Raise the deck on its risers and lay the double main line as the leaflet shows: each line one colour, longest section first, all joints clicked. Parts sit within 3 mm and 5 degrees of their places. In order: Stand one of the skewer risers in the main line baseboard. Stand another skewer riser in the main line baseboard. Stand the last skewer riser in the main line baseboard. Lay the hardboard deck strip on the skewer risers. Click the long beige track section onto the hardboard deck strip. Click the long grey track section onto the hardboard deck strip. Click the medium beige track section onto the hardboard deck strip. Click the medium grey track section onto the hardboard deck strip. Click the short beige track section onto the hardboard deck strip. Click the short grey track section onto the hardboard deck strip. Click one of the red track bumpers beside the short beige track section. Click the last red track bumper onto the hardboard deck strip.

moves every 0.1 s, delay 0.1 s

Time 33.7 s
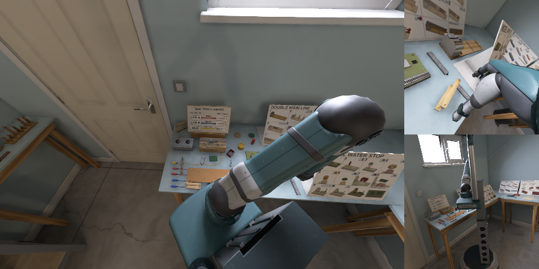C551 R626682322498600506597500526070t515488623i516601625m506544574e568548296

R496518512500496500500
R497521509
R498522505
R499519502
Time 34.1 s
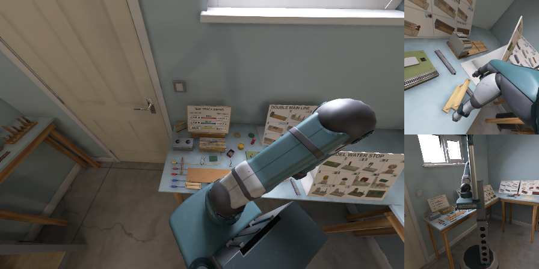C551 R625692326498600506596500530070t515488623i516601625m506544574e575555301

R499515500
R500509500
R500504500
R500501500
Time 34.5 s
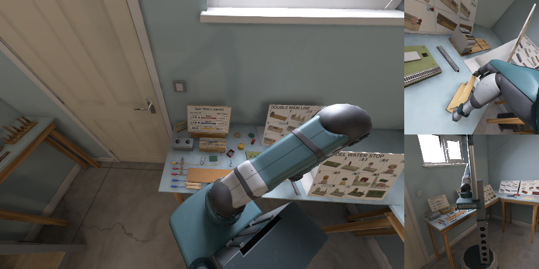C551 R624696326498600506596500529070t515488623i516601625m506544574e578558303

hold
R500500500
hold
Rt500505501i500496500
hold
Ri499500500
Rt500510503i500498501m500500499
